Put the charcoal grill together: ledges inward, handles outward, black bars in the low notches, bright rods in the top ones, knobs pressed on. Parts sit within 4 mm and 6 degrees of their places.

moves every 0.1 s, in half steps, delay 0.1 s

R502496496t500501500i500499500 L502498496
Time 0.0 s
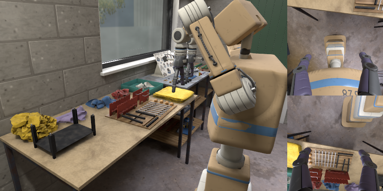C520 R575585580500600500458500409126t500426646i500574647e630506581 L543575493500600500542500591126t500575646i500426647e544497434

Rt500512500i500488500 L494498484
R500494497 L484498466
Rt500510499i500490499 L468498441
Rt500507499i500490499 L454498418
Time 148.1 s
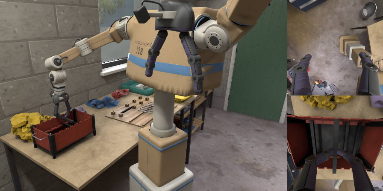C520 R389630515500600500555499584004t500490645i500511646e416537554 L517529358500600500440500580126t500575646i500426647e570459367

hold
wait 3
R504514501
R504536501
R504552500501500503500t500535477i500449452
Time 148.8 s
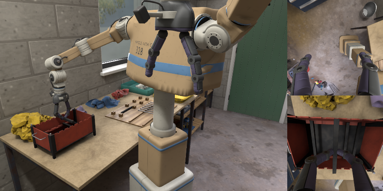C520 R389632515501600500555499584004t500490645i500511646e417539553 L517529358500600500440500580126t500575646i500426647e570459367

R503558499
R503554499
R504542501499500502500
R504530501
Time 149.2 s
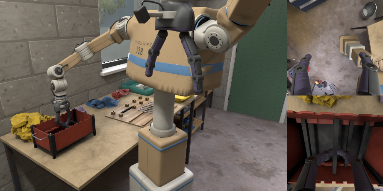C520 R389644515500600501555499583004t500489645i500510646e418544549 L517529358500600500440500580126t500575646i500426647e570459367

R504518501
R502506501
hold
hold
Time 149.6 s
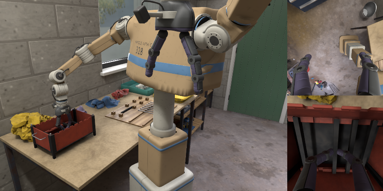C520 R389648515499600501555500584004t500489645i500510646e419546548 L517529358500600500440500580126t500575646i500426647e570459367

hold
R502498501t500519490i500468480
Rt500499500i500499500
Rt500498500i500502500
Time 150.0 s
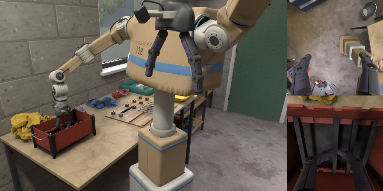C520 R389648515499600501555500584006t500488646i500511647e419546548 L517529358500600500440500580126t500575646i500426647e570459367

R503494499t500497500i500504500
R504488500t500498499
R504480501i500502500
R502462501i500502500
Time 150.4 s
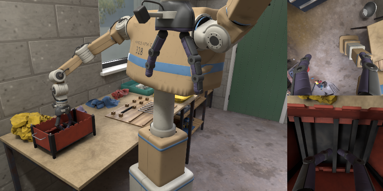C520 R389647515499600501555500584013t500485645i500514647e419545549 L517529358500600500440500580126t500575646i500426647e570459367

R502444501t500499501i500502500
R502424501
R503414508500502500500t500499501
R508422535500510500500
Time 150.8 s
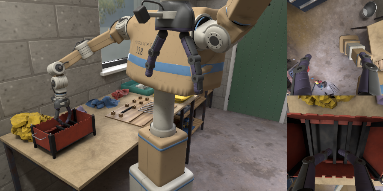C520 R389633516498600500555501583016t500483646i500516647e417538555 L517529358500600500440500580126t500575646i500426647e570459367

R512446567500520500500
R518470597501530498500
R522488609501534498500
R526496615499534497500
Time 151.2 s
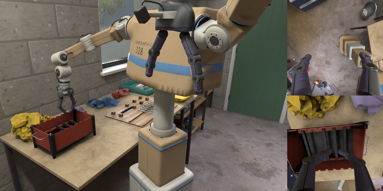C520 R392626533499600501570500571016t500483646i500516647e422530570 L517529358500600500440500580126t500575646i500426647e570459367

R530498615498534499500
R537498613500536500500
R542498611500536500500
R547504604500534500500
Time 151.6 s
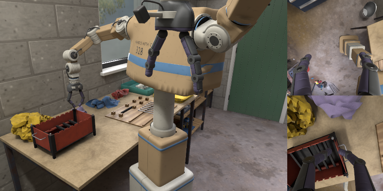C520 R399626556499600501586500552016t500483646i500516647e430519583 L517529358500600500440500580126t500575646i500426647e570459367

R551514606500536500500
R557522602500536500500
R560528599498534499500
R565530592498534499500
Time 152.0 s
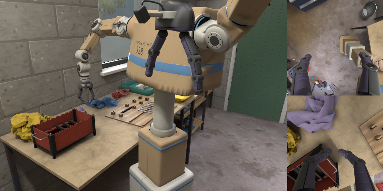C520 R410631578500600501596500529016t500483646i500516647e434511588 L517529358500600500440500580126t500575646i500426647e570459367

R568530589499536502500
R572530584499534502500
R577530582500534500500
R581530577500534500500
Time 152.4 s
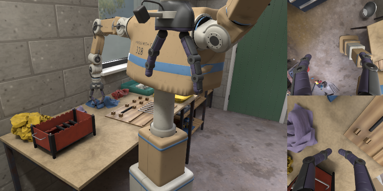C520 R424638596501600500600499504016t500483646i500516647e436512589 L517529358500600500440500580126t500575646i500426647e570459367

R586530572499536502500
R589530569499536502500
R590530566499534502500
R592530560502534501500
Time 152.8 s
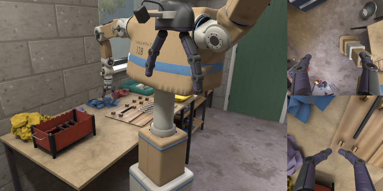C520 R442645611500600500598499479016t500483646i500516647e439522590 L517529358500600500440500580126t500575646i500426647e570459367

R598530558502534501500
R601528555499536502500
R597528549499534502500
R582532538500528500500
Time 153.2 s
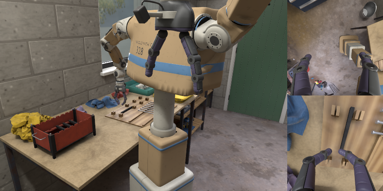C520 R462651622501600499589499455016t500483646i500516647e450536592 L517529358500600500440500580126t500575646i500426647e570459367

R557532525502518501500
R530522512501510503500
hold
R500498500
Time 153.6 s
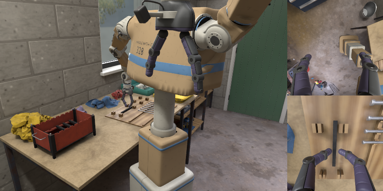C520 R470656626500600499585500447016t500483646i500516647e459543593 L517529358500600500440500580126t500575646i500426647e570459367

hold
hold
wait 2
R501500498
hold
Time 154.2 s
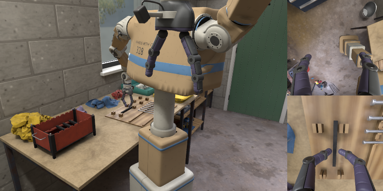C520 R469656626500600500585500447016t500483646i500516647e459543593 L517529358500600500440500580126t500575646i500426647e570459367

hold
R502496501
hold
R502504501
R502518501
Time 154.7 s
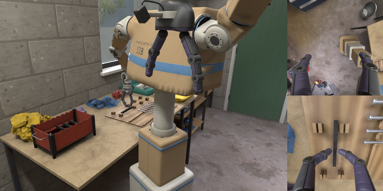C520 R469657626500600500585500447016t500483646i500516647e459544592 L517529358500600500440500580126t500575646i500426647e570459367

R502526501501498498500
R502528501
R501520498502500501500
R503510499
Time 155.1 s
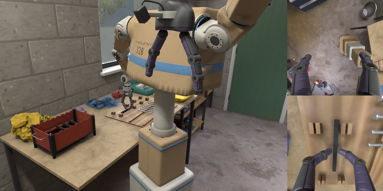C520 R469662626501600500585499448016t500483646i500516647e464549591 L517529358500600500440500580126t500575646i500426647e570459367

hold
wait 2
R502498501t500505500i500495500
hold
R503500499t500505500i500495500
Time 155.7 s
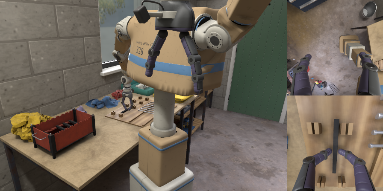C520 R469663626500600500585500448012t500486646i500514647e465550590 L517529358500600500440500580126t500575646i500426647e570459367

Rt500501500i500499500
Rt500515493i500478489
R503494499t500529482i500459472
R501472498t500538472i500450456
